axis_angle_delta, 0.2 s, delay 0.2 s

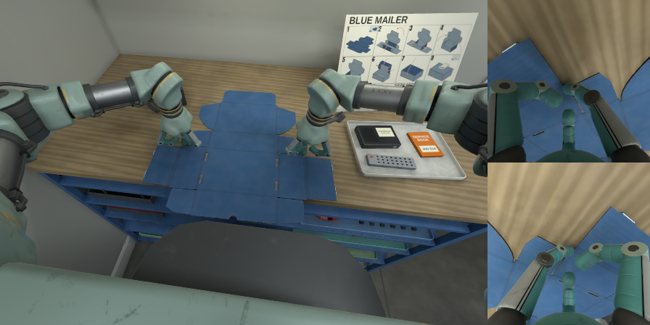R 545 -124 874, 4 1 -100, -100 -5 -4, 10, tips 0 1 146, 17 9 108, -17 10 108. L 534 261 875, 9 3 -100, 99 7 9, 11, tips 0 -2 145, 16 -9 109, -17 -10 108. Base. Head 7 55. Camera 98 10 1430, 57 7 -82, 13 -99 0

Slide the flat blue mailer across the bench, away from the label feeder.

right position: -2.2 -0.4 -0.2; rotation: -0.18 0.97 0.13 2.2; gripper: 1.0; thumb: 0.0 0.0 0.1; index: 0.0 0.0 0.0; middle: 0.0 0.0 0.0
left position: -3.4 -0.4 -0.2; rotation: -0.41 0.91 -0.09 5.3; gripper: 1.0; thumb: 0.0 0.2 0.1; index: 0.0 0.0 0.0; middle: 0.0 0.0 0.0
base: 0.0 0.0 0.0
head: 0.1 -0.1
